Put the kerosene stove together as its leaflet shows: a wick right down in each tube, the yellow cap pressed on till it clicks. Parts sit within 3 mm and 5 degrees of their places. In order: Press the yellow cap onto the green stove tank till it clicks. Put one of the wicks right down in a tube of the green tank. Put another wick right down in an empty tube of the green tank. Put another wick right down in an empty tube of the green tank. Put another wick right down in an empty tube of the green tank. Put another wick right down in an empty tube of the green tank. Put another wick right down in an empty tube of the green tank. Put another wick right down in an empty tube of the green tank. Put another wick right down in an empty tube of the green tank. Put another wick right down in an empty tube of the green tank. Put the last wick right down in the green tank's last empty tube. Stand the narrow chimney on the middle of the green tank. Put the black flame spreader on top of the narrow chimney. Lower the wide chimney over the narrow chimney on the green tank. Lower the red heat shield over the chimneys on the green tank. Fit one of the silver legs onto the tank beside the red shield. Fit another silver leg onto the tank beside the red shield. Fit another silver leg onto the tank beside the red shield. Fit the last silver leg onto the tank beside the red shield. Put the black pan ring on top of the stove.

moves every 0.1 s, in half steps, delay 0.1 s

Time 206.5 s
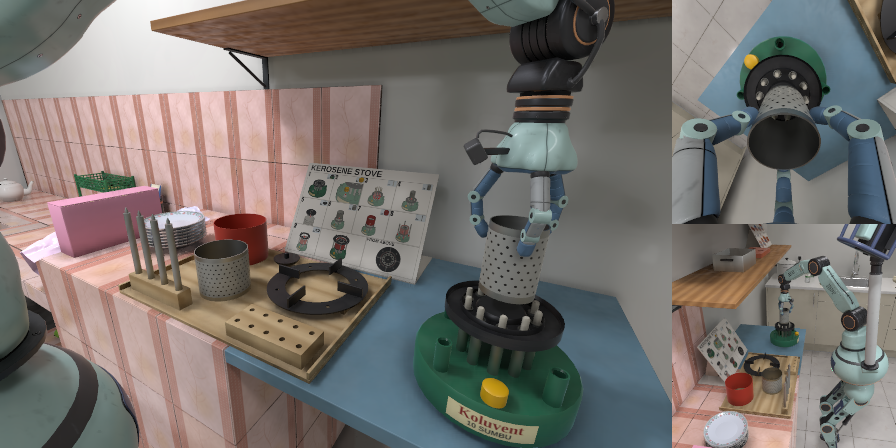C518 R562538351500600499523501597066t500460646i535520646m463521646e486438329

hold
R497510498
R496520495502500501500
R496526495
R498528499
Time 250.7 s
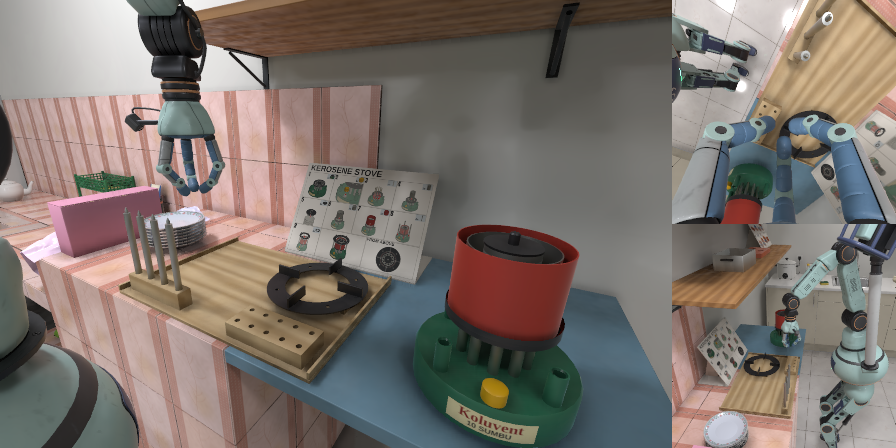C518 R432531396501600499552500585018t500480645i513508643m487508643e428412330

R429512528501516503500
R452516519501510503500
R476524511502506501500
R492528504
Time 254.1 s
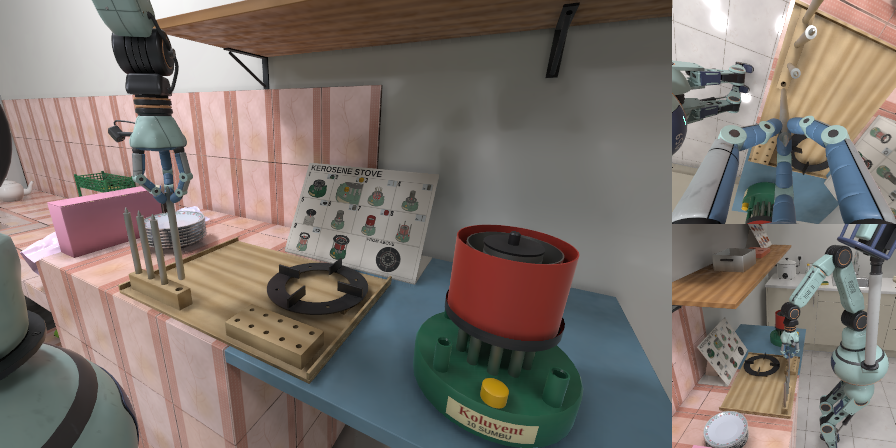C518 R419536402500600500566500575009t500489646i511506646m489507646e425415339

R589480482500520500500t500507496i489495494
R600496480498522499500
R604502480498522499500
R608502482499524497500
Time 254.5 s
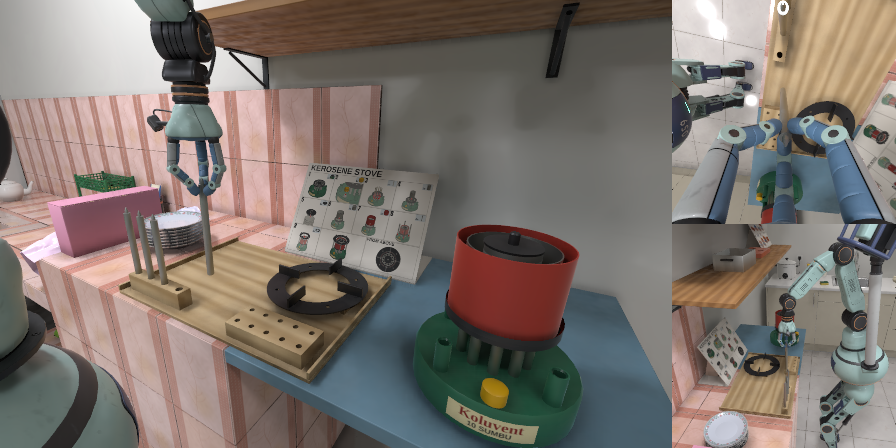C518 R439532398499600500576501565009t500489646i511507646m489507646e430413332

R609500481499526497500t500508496i487494493m512494493
R609498481499528497500i487493493m513494493
R609496481499530497500
R610496482499530497500
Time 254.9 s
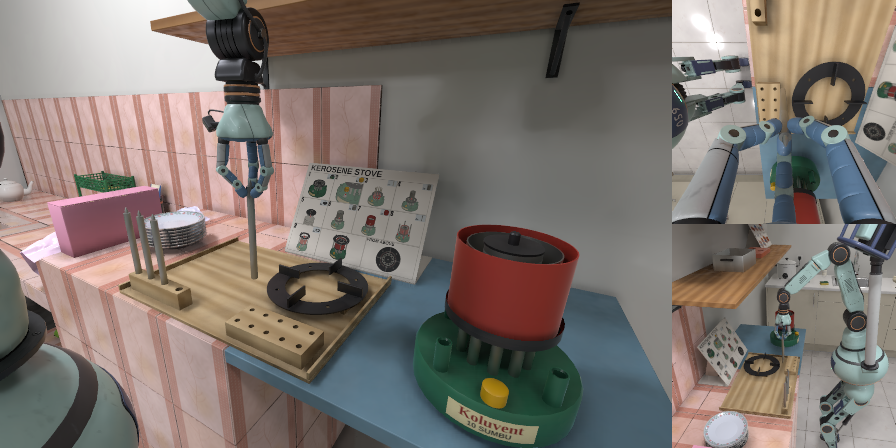C518 R463532394499600500588501548009t500489646i511506646m489507646e435413332

R609496483500530500500
R608498485500532500500
R610500486499532497500
R610502486499532497500
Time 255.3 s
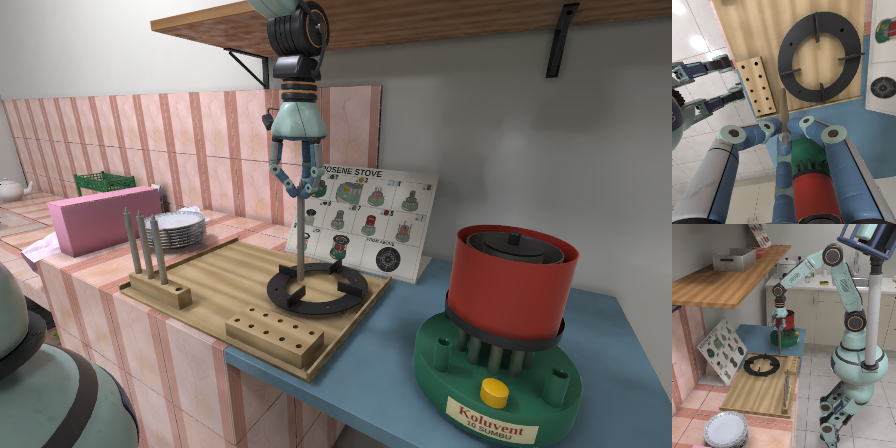C518 R487531390499600500597501526009t500489646i511506646m489507646e443416334

R610502486499532497500
R611502487499532497500
R611504487498534499500
R610506489498534499500
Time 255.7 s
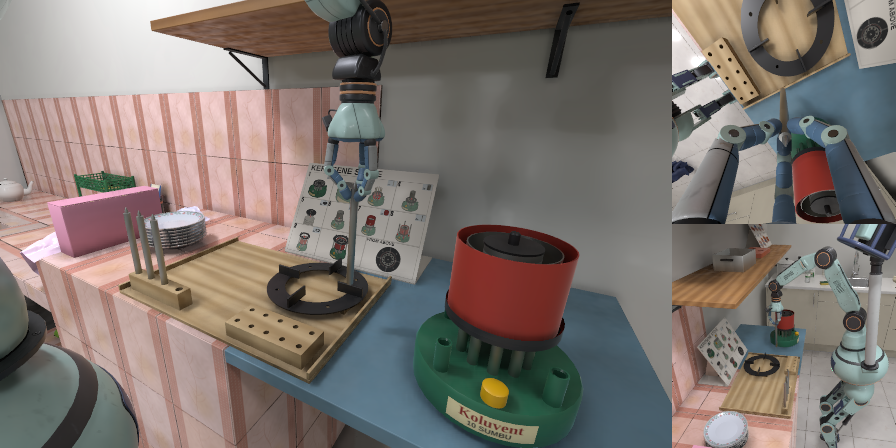C518 R511532388499600500600501501009t500489646i511506646m489507646e455421338

R610506489499532497500
R610506489501530498500
R609506488501530498500
R607506487499530497500i486494492m513495493
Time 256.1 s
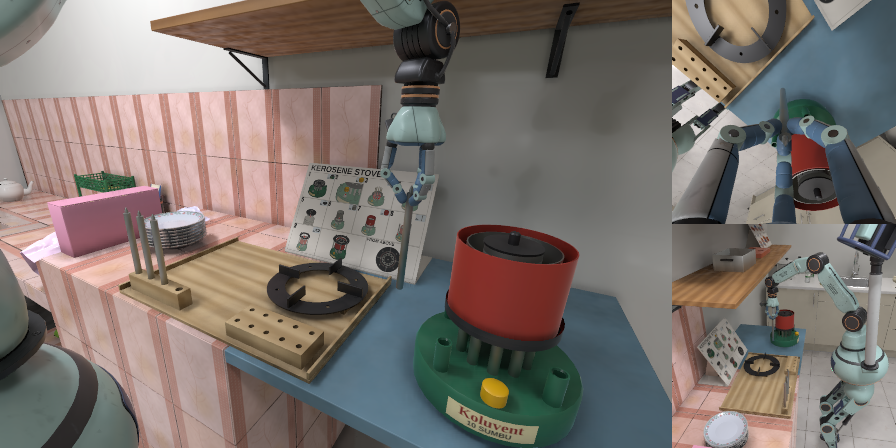C518 R535533385499600500597501477009t500489646i511506646m489507646e469430341

R608502482499528497500
R605500476501528498500
R601496466501526498500
R598490457498524499500
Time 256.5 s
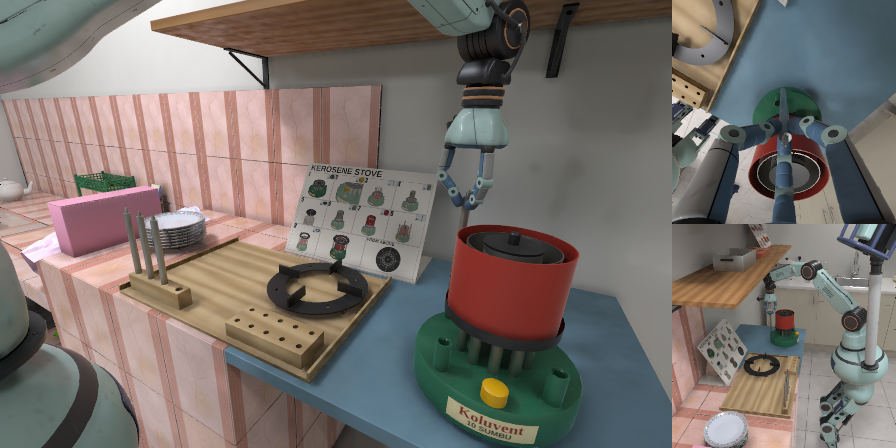C518 R559533381499600500590501456009t500489646i511507646m489507646e484443342

R589484449498522499500
R576482442501520498500
R562478435501518498500
R549476437500516500500
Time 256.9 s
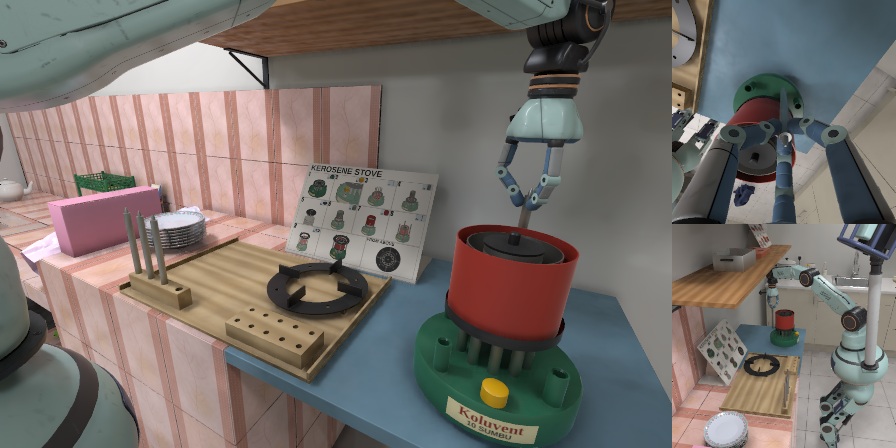C518 R578530369499600500581501442009t500489646i511507646m489507646e496457337

R532482452500510500500
R516494472498506499500
R508500488
R501504498
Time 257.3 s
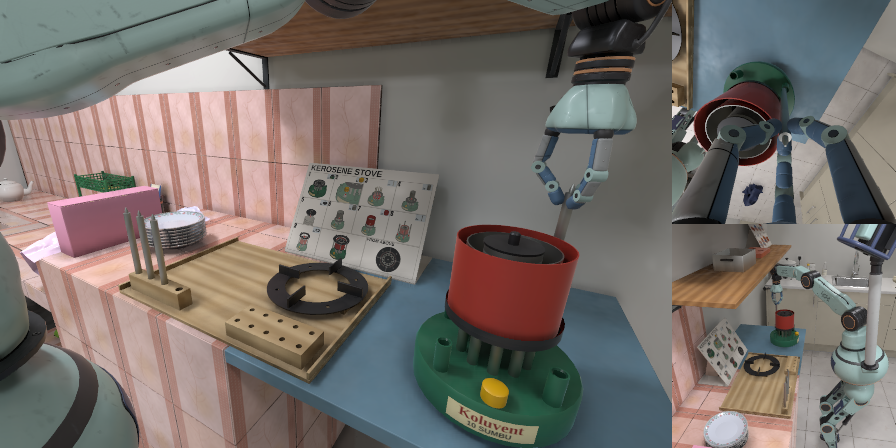C518 R584527360499600500577500436009t500489646i511507646m489507646e501462332

R500504500
hold
hold
hold
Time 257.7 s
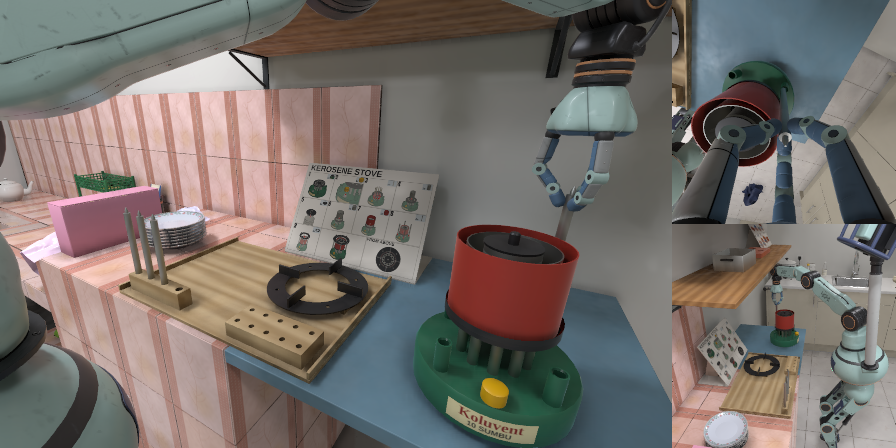C518 R584527359499600500577500436009t500489646i511507646m489507646e502463332

R501502498
R505502496
R508502496
R505506496
R501508498
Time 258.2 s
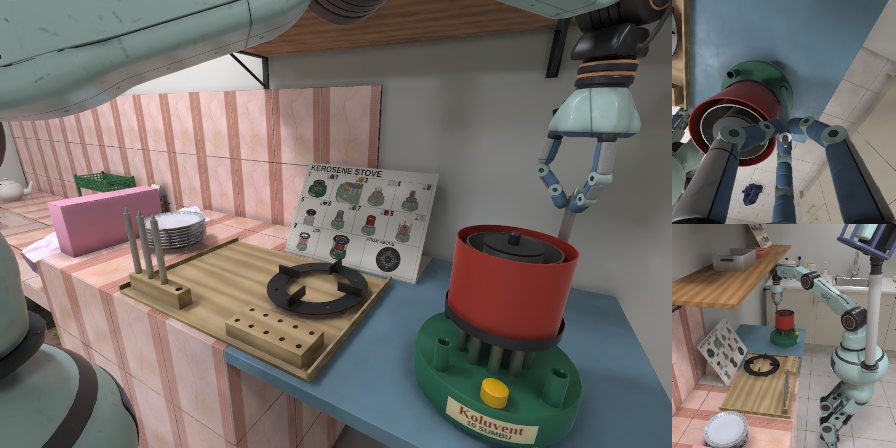C518 R585528359499600500577500436009t500489646i511507646m489507646e502464332

R500508500
R500506500
R500506500
R500506500
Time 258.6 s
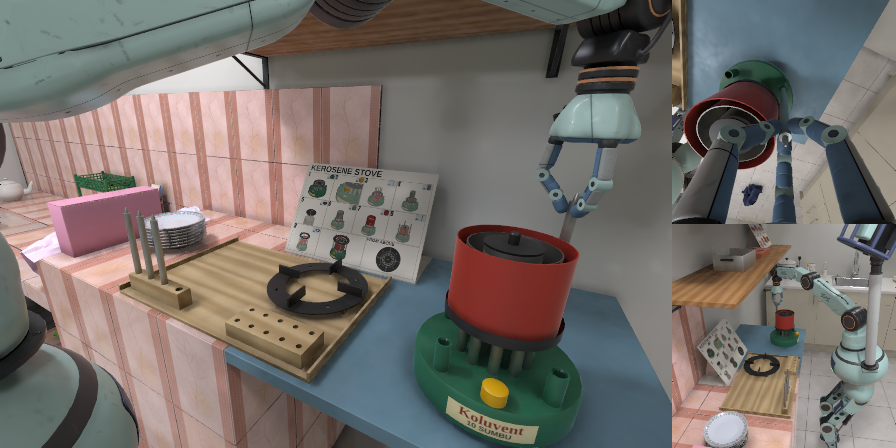C518 R585530359499600500577500436009t500489646i511507646m489507646e502465332

R500510500
R500512500
R499510502
R499510502
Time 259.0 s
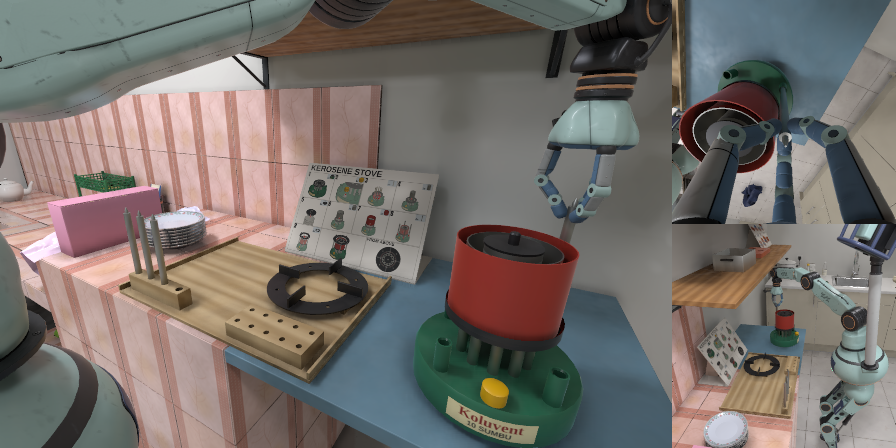C518 R585532359499600500577500436009t500489646i511507646m489507646e502465332

R500510500
R500510500i486495492m514495492
R500512500
R499512502
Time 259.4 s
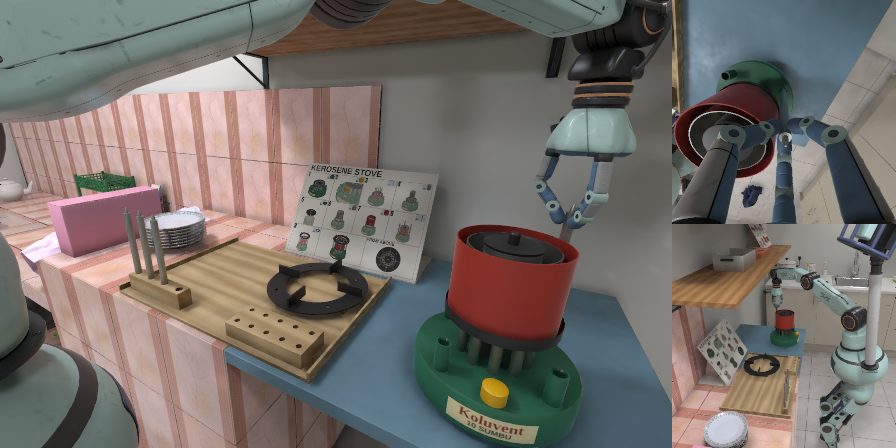C518 R585534359499600500577500436009t500489646i511507646m489507646e502465332

R499512502
R500510500i485494492m515494492
R500510500
R500510500i484494491
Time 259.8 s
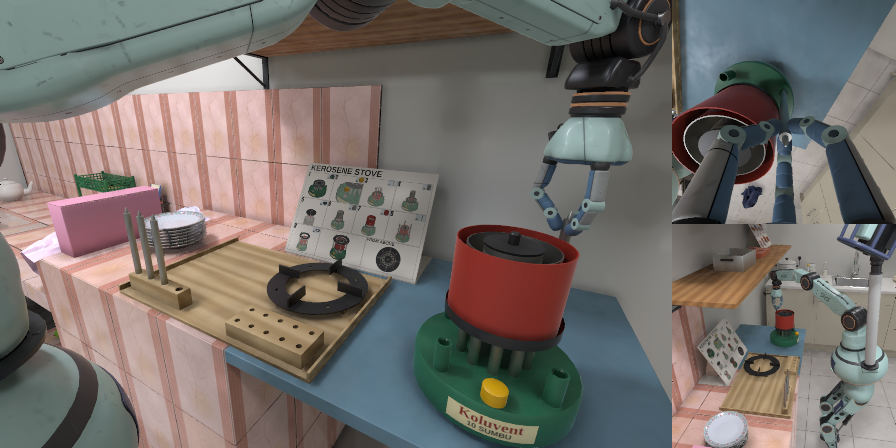C518 R585537359499600500577500436009t500489646i511507646m489507646e503465332

R499512502i485494492
R499512502
R500510500
R500510500
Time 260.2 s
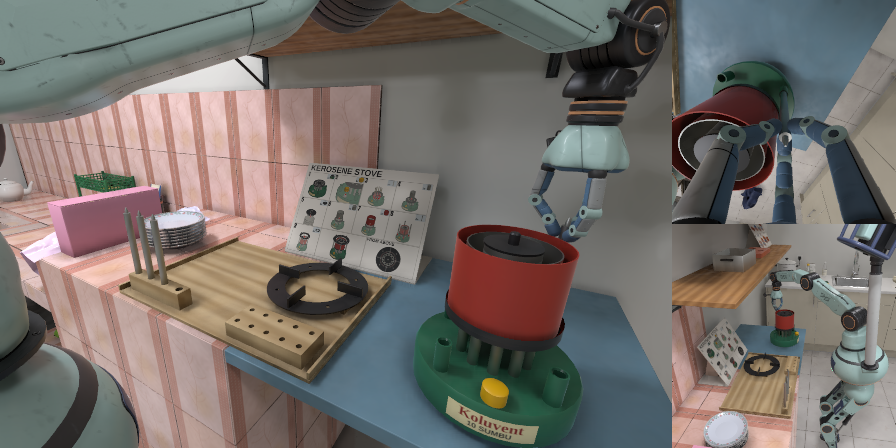C518 R585539359499600500577500436009t500489646i511507646m489507646e503466333

hold
R499502502
hold
R498500499
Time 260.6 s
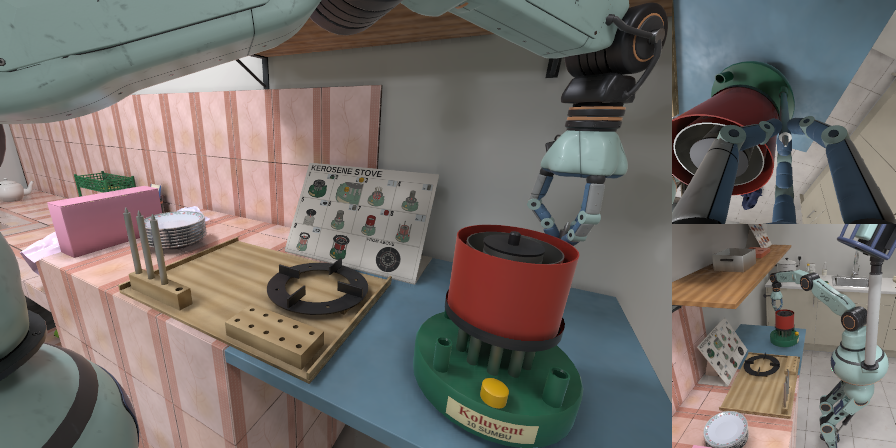C518 R585541359499600500577500436009t500489646i511507646m489507646e503466333

hold
hold
Rt500507497i487495493m513495493
R502498501t500503499i494498498m505498498
R502496501t500499500i501500500m499500500
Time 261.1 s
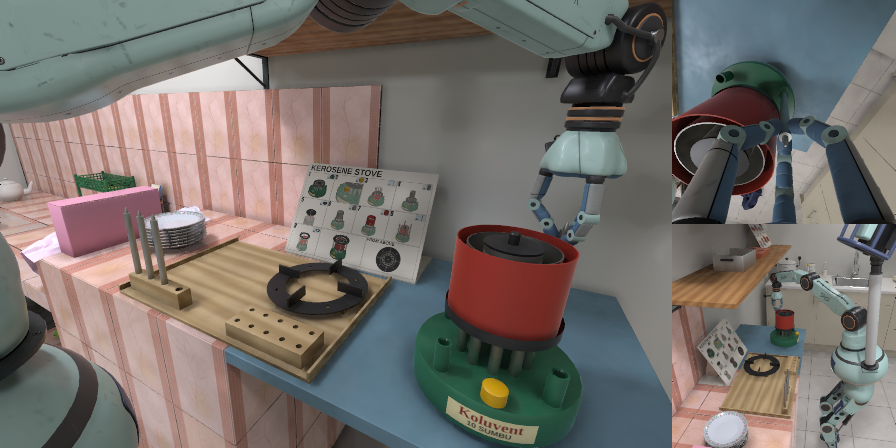C518 R584541359499600500577500436009t500489646i511507646m489507646e503465333

R500494500t500497500i502501500m498501500
R498482499t500495500i504502500m496502500
R498468499t500488500i510506500m490506500
R491452503500498500500i508505500m492505500
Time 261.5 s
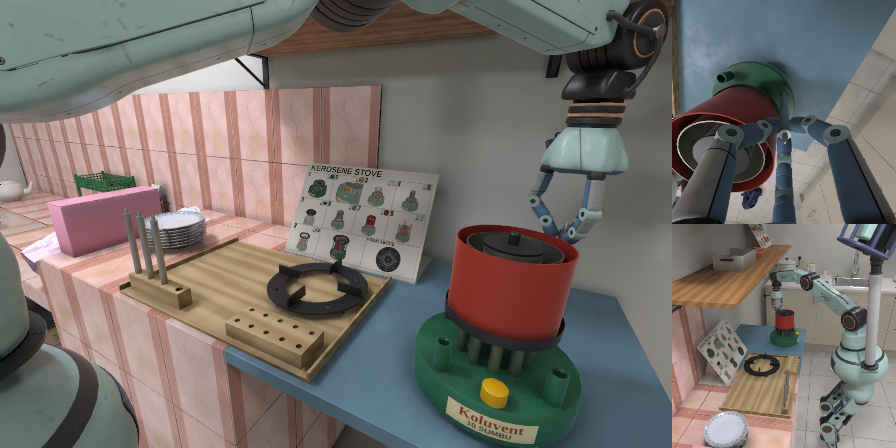C518 R584539359499600500577500436014t500486646i513508646m487508646e502465333

R477446506500496500500
R448458514500494500500i502501500m498501500
R422476520500494500500
R404484525500492500500
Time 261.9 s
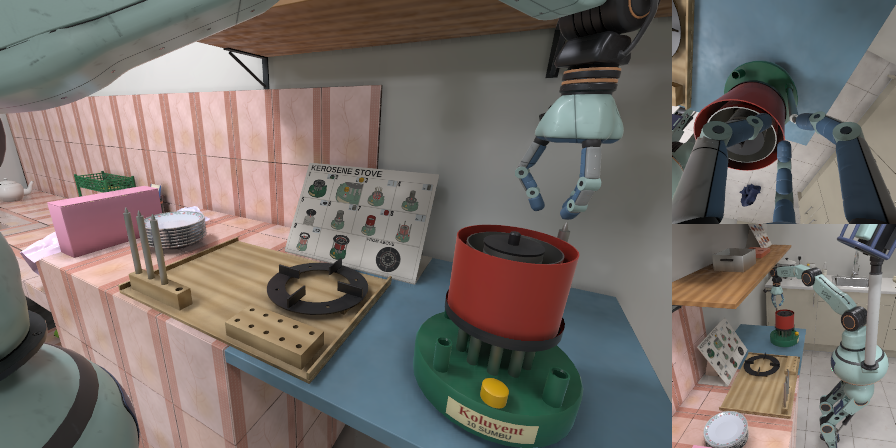C518 R579529361500600500579500438033t500475646i521513646m479513646e497454333

R398488528500490500500
R396490527502488501500
R393490528501488503500
R395492529499488502500
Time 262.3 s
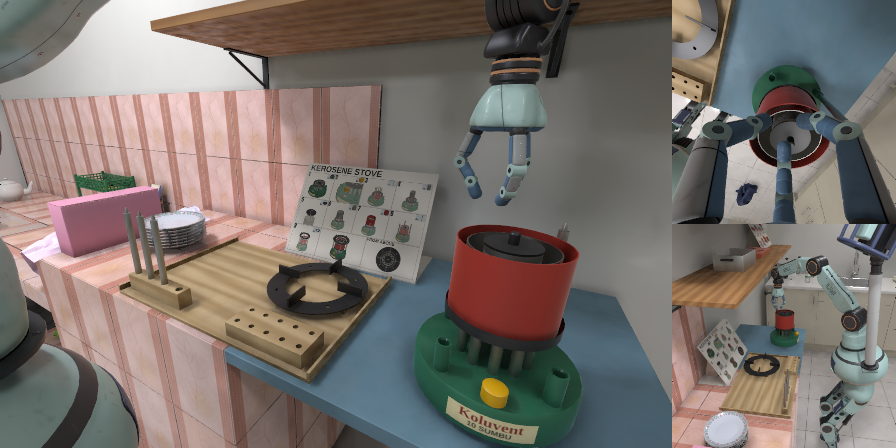C518 R557526367501600500583500445034t500475646i521512646m479513646e480435334

R395494532499488502500
R396494530501488503500
R396496530501486503500
R396498530499486502500
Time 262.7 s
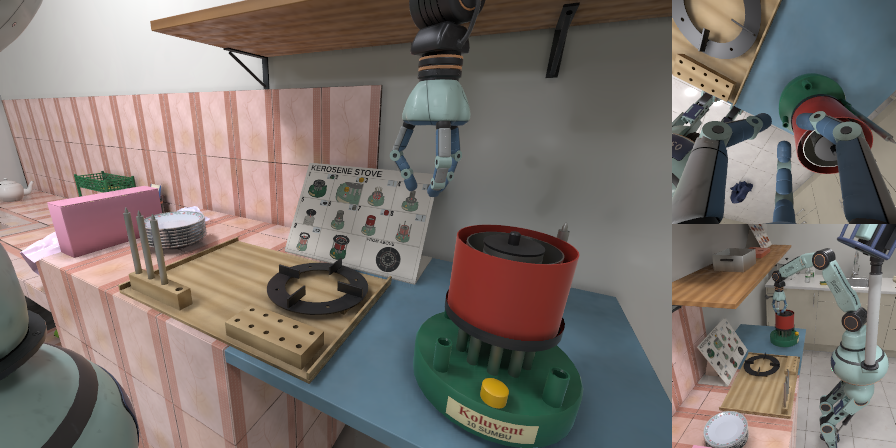C518 R533524373500600500588500453034t500475646i521512646m479513646e464424333

R395498532499486502500
R395500532502486501500
R396502530502486501500
R396502530501484503500
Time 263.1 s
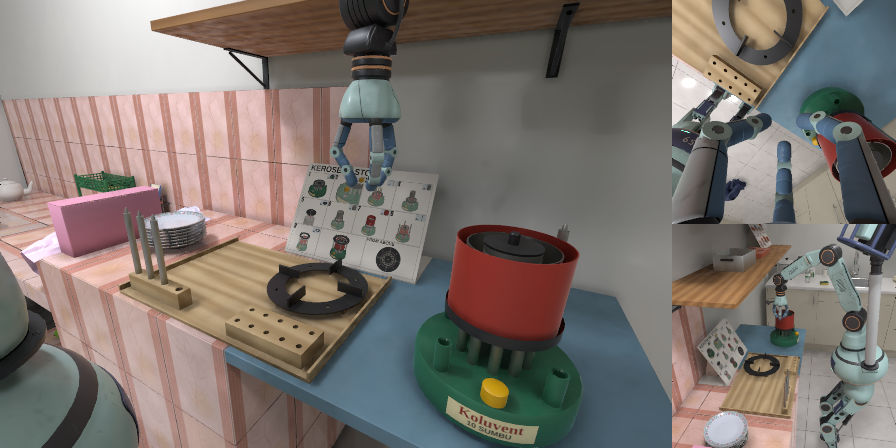C518 R510524380501600500593499463034t500475646i521512646m479513646e451417331

R395504532501484503500
R398506531499486502500
R398506531499486502500
R397506533501486503500
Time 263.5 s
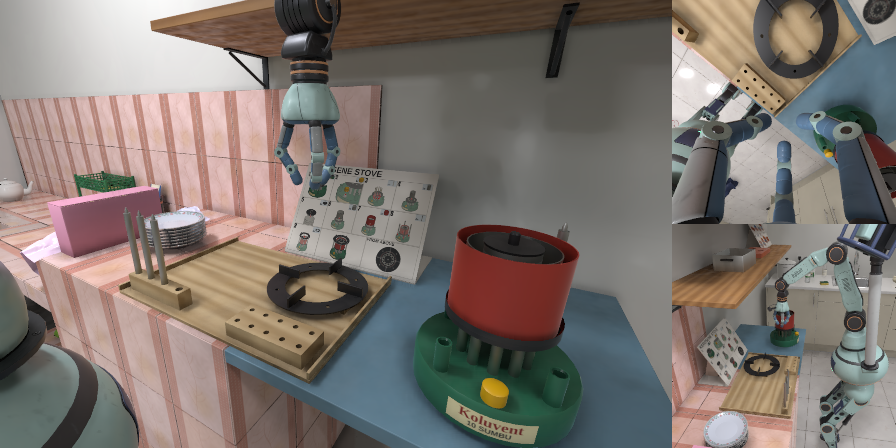C518 R486525386501600500596499474034t500475646i521512646m479513646e441413329

R395508532502486501500
R396508530502486501500
R396510530501486503500
R395512532501486503500
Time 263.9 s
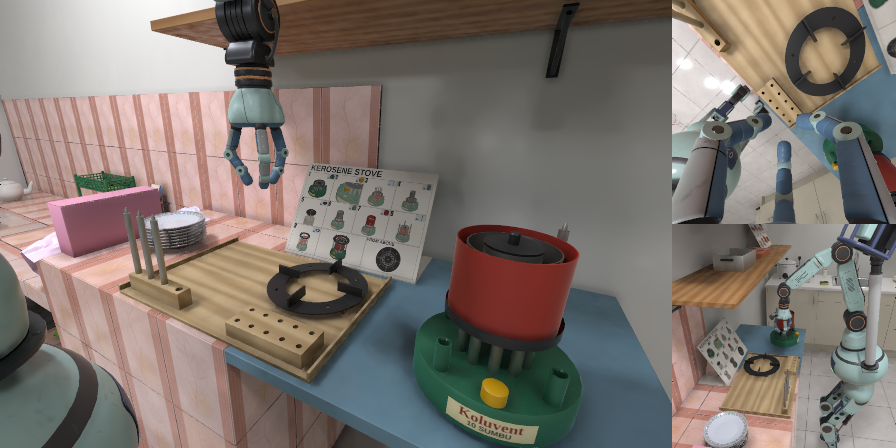C518 R463526393501600500599499484034t500475646i521512646m479513646e434412328

R397512533501488503500
R395512532501488503500
R395512532501488503500
R395512532501488503500
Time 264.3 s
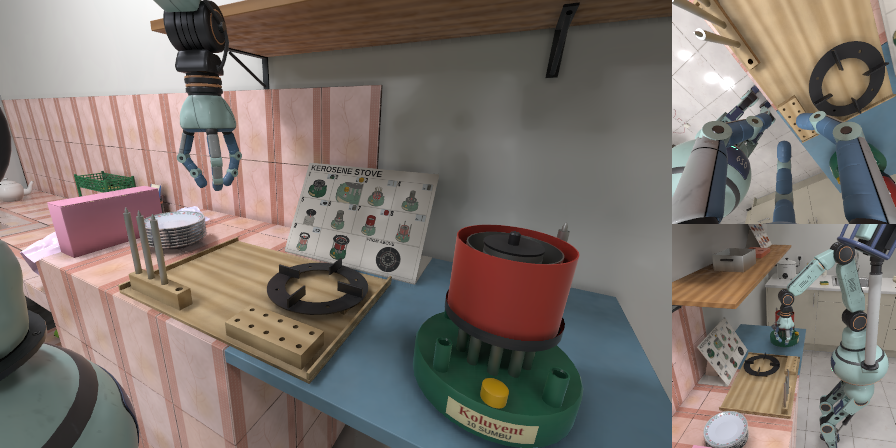C518 R440529399501600500600499495034t500475646i521512646m479513646e430412331

R397512533502490501500
R398514531502490501500
R405514528501492503500
R424514524501494503500
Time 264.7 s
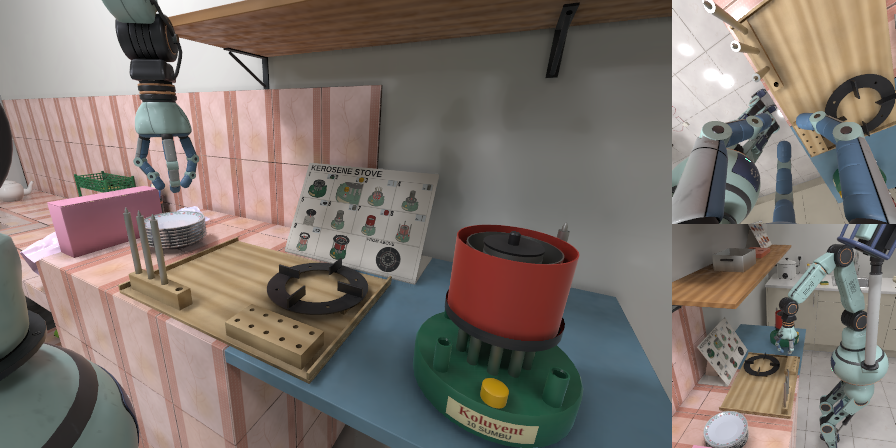C518 R417532405501600500600499503034t500475646i521512646m479513646e425414337

R445518519501496503500
R472524510
R492528504
R499520502
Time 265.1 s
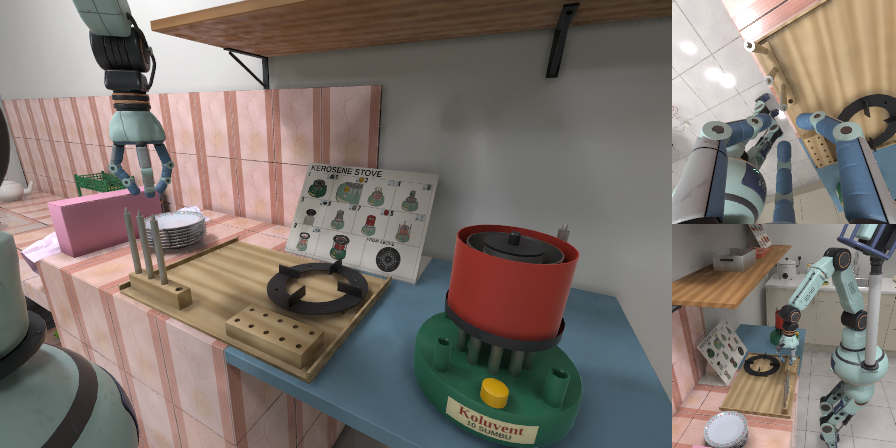C518 R404536409500600500600500506034t500475646i521512646m479513646e420417343

R500510500500498500500
hold
R500502500500500500500
hold
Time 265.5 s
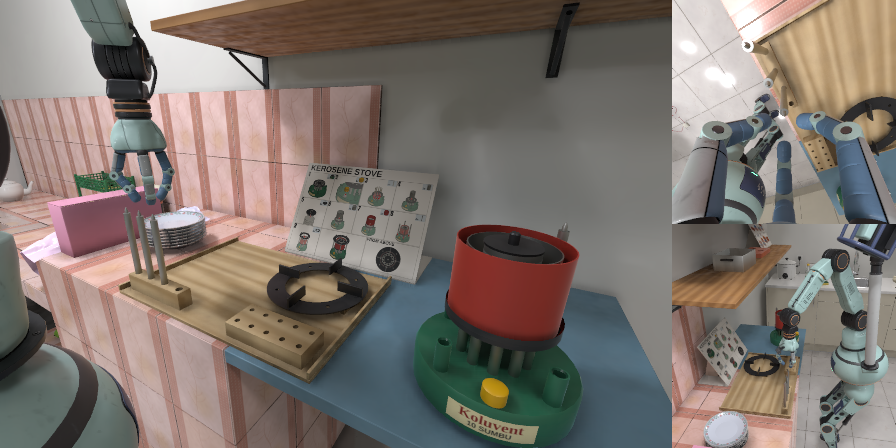C518 R404539409500600500600500507034t500475646i521512646m479513646e420418345

hold
R502522501t500505500i495497500m504497500
R502544501t500511500i490494500m509494500
R502558501t500511500i490494500m510494500
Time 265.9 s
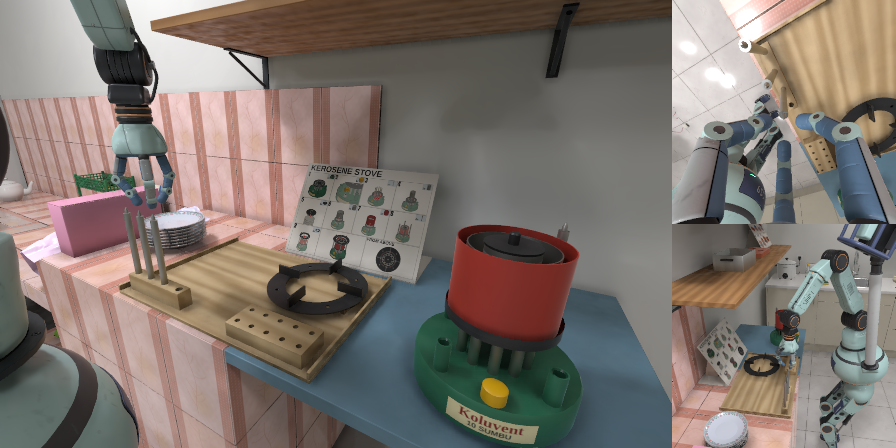C518 R404542409500600500600500507029t500478646i519511647m480511646e420419347

R500562500t500503499i496497498m504498498
R500546500t500512495i484491491m515491492
R500528500t500503499i495497498m504498498
R500514500t500512494i485492492m515492492
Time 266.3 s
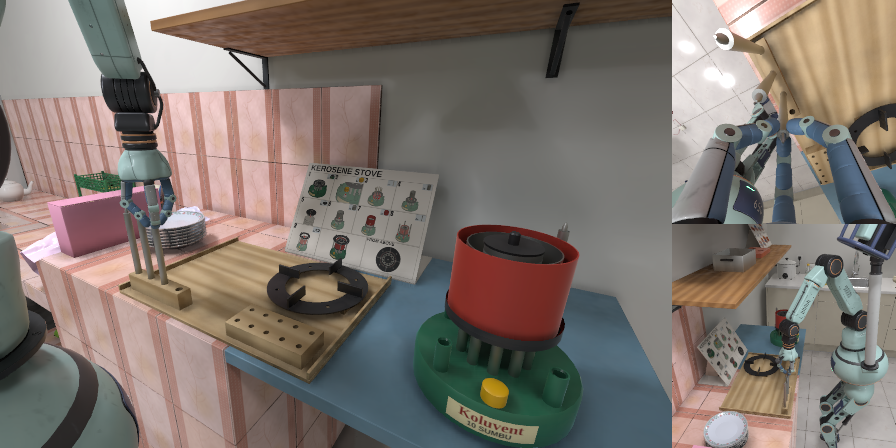C518 R405553409500600500600500507009t500487645i510506644m489506644e418424354

Rt500522487i475486482m525485481
Rt500525484i472484477m529482477
Rt500523485i473485478m527482478
Rt500522487i474486480m525482480
Rt500521487i475486481m524483481
hold
Rt500521488i476487482
R500500500m523483482
R500486500
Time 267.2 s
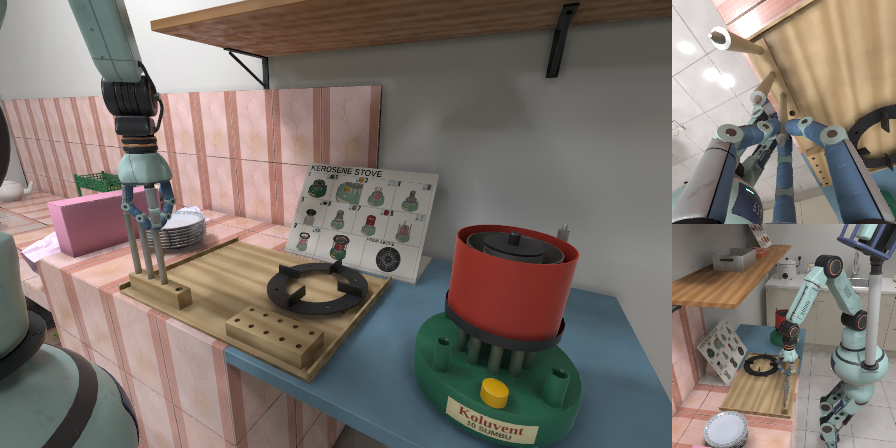C518 R405554409500600500600500507007t500488645i509505644m490507644e418424355

R500468500
R500440500t500520488i477488483m523483482
R502418497500502500500i478488484m522483483
R511410491500508500500
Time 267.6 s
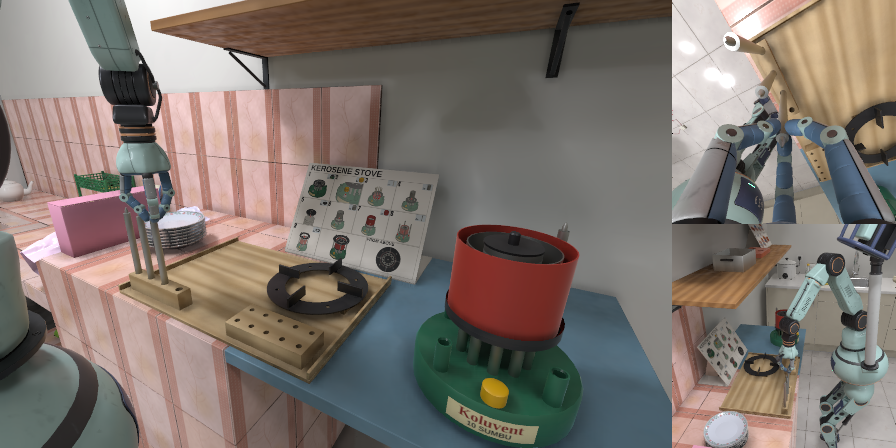C518 R405547409500600500600500507007t500487645i509505644m490507645e419421350

R524416482500516500500
R544436469500520500500i479488485
R563456455497524501500
R576468447497528501500
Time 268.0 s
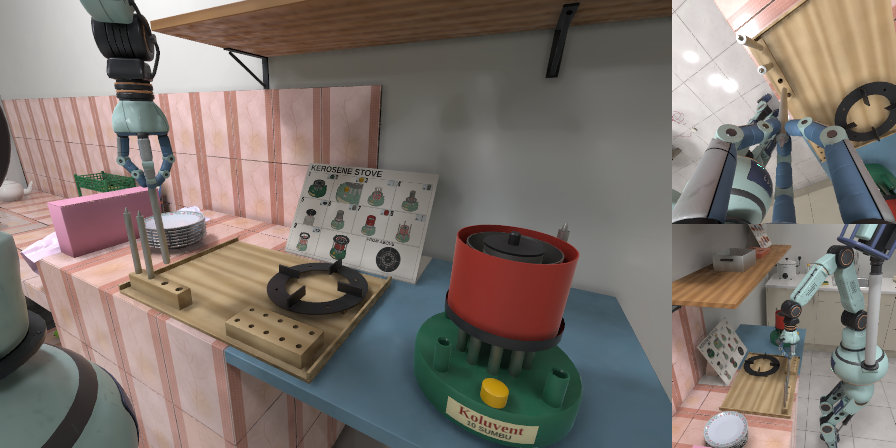C518 R410530406500600501600500497007t500487645i508505644m489506645e423414336

R582472441498530499500
R586474439498532499500
R587474437498534499500
R586476439498534499500
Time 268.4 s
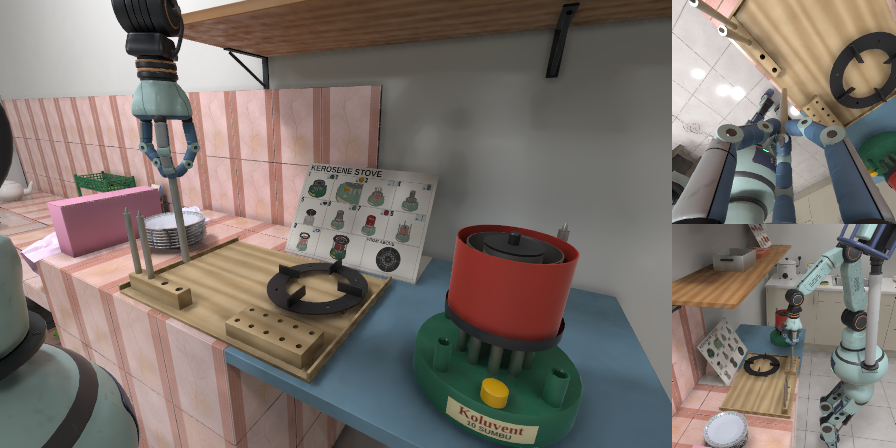C518 R428523393499600501597501474007t500487645i508505644m489506645e427409321

R586480439499536497500t500519489i480488486m522483483
R586482439499538497500
R585484441498538499500
R581488443498536499500
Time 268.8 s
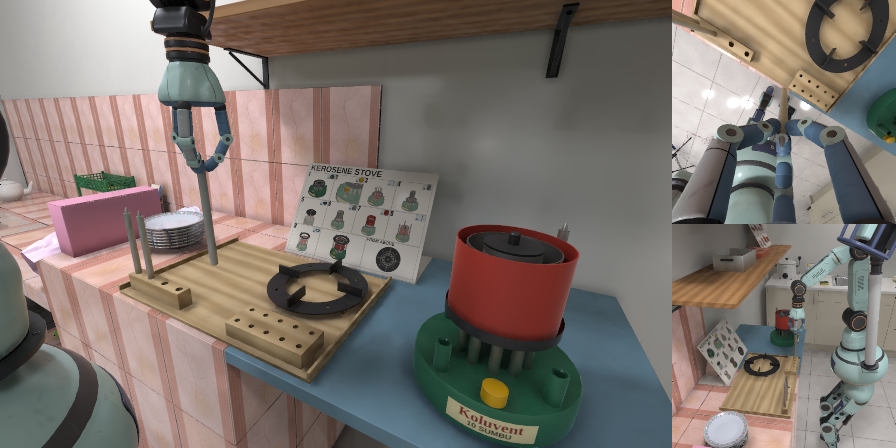C518 R447518380499600501586501448007t500487645i508505645m489506645e427407309

R581492443498536499500
R580494445497536498500i481489486m521484484
R580494445497538498500
R577496445498538499500
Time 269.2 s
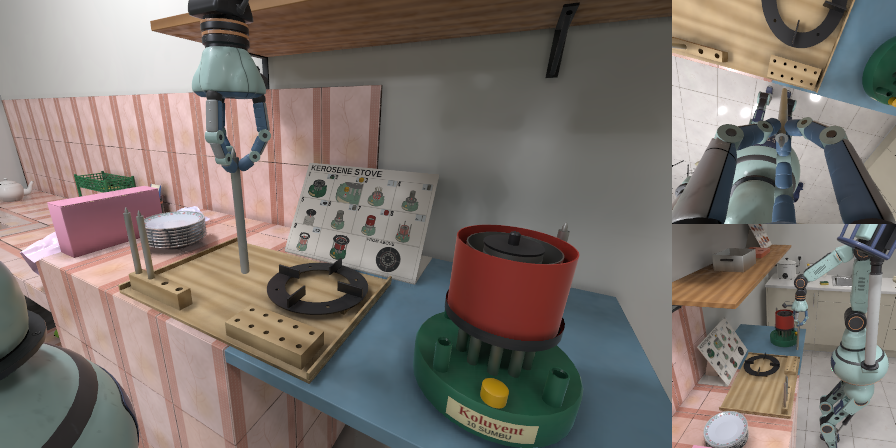C518 R464516367499600501568501427007t500487645i508505645m489506645e423407305

R577500445499536497500
R578504444498536496500
R577504445497538498500
R580506445498538499500
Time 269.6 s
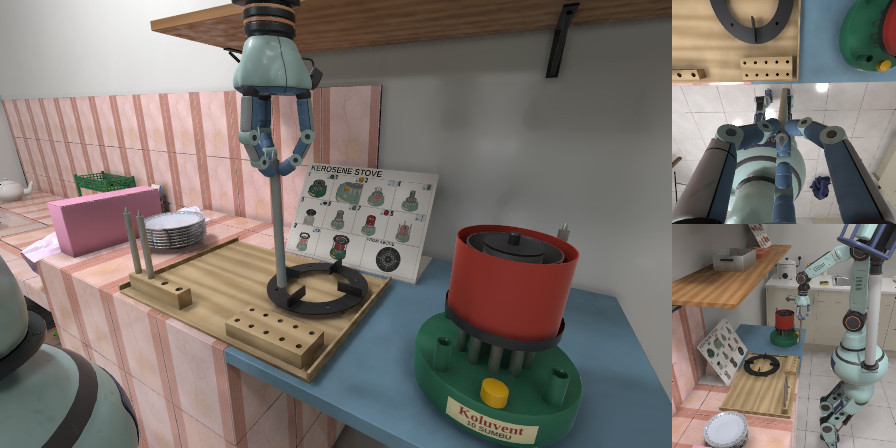C518 R481515355499600501545501411007t500487645i508505645m489506645e423407307

R580506445498536499500
R580506445498536499500
R583506447498538499500t499519489i482489487m521483484
R587508447497538498500
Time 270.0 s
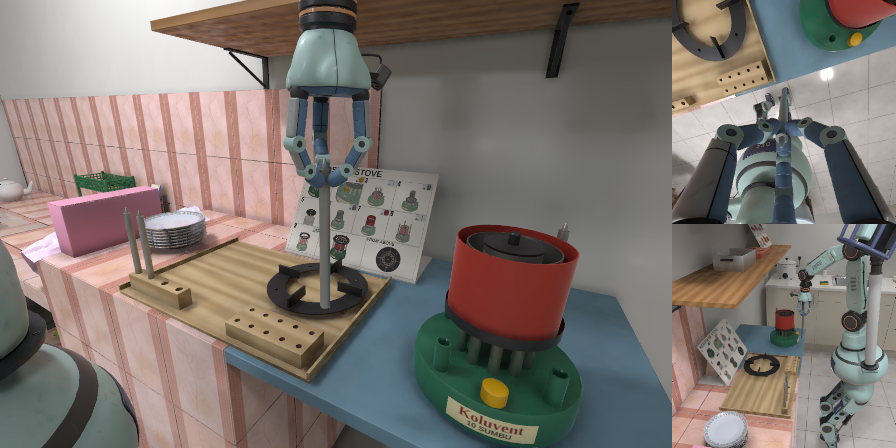C518 R498516343499600501518501402007t500487645i508505645m489506645e430408312

R590508451497536498500
R595506457499536497500
R599506462499536497500
R605506468498536499500t499519489i482489488
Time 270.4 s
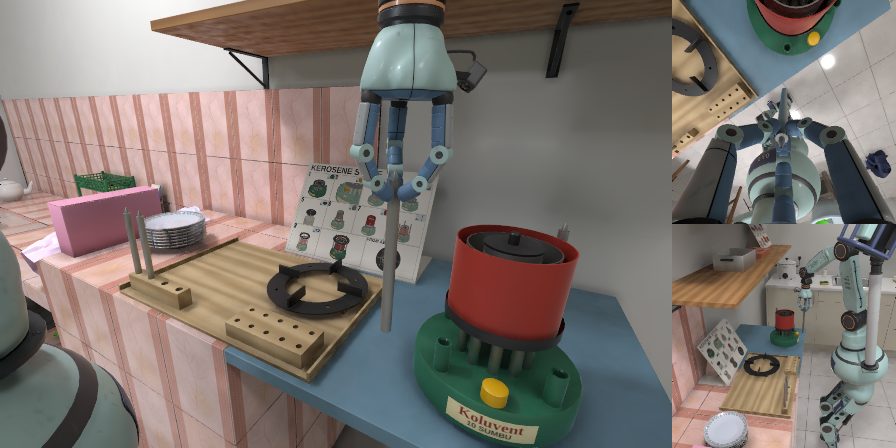C518 R518518332499600501489501401007t500487645i508505645m489506645e444411315

R610506474498536499500t499519489
R609504483498534499500t499519489i483489488
R608504489498534499500t499518489
R610504496499532497500
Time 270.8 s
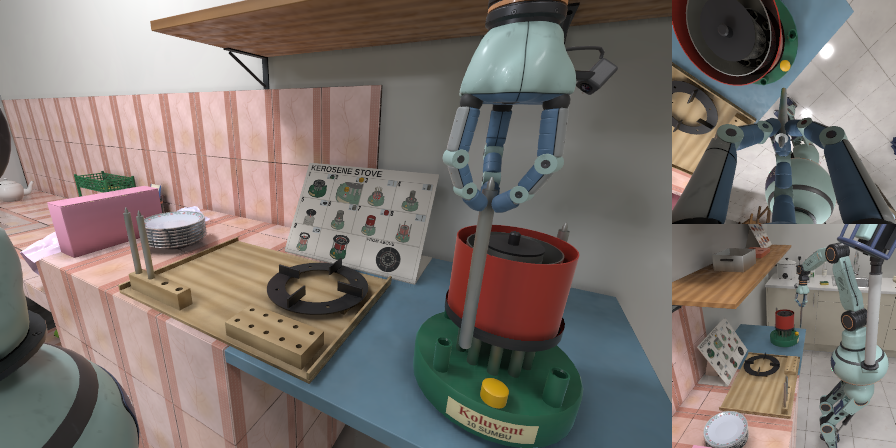C518 R541519327499600500463500407007t500487645i508505645m489506645e463418316

R609504502499528497500
R594508507499522497500
R578514508501518498500
R547522505501514498500t499519489m521484484
